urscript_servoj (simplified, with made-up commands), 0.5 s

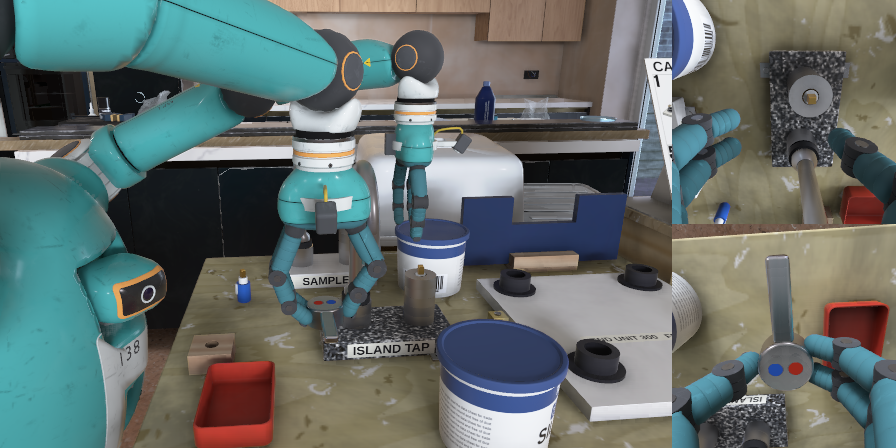R joints 146 69 -122 106 -49 78 49, 400 -202 1153, 0 0 -100, -100 2 0, 29, tips 0 -24 144, 12 22 146, -12 23 146. L joints 124 29 -97 47 -56 96 -52, 551 40 1165, 0 -1 -100, -6 -100 1, 63, tips 0 41 146, 12 -39 147, -12 -39 147. Torso joints 485. Base. Camera 357 -698 1395, 10 95 -30, 99 -11 0
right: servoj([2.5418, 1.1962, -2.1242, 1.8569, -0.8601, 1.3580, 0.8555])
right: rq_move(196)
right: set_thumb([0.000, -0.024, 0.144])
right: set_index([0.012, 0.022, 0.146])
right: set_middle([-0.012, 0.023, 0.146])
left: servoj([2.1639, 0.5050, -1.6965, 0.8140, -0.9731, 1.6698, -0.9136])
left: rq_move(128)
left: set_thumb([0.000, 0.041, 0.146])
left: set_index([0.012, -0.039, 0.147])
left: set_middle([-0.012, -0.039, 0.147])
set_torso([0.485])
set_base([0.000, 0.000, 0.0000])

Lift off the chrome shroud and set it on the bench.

right: servoj([2.3678, 1.0960, -2.1893, 1.8717, -0.9624, 1.1215, 0.8759])
right: rq_move(225)
right: set_thumb([0.000, 0.000, 0.135])
right: set_index([0.012, 0.003, 0.139])
right: set_middle([-0.012, 0.002, 0.138])
left: servoj([2.1216, 0.3862, -1.7028, 0.6914, -0.9863, 1.6412, -0.8866])
left: rq_move(127)
left: set_index([0.012, -0.040, 0.147])
left: set_middle([-0.012, -0.040, 0.147])
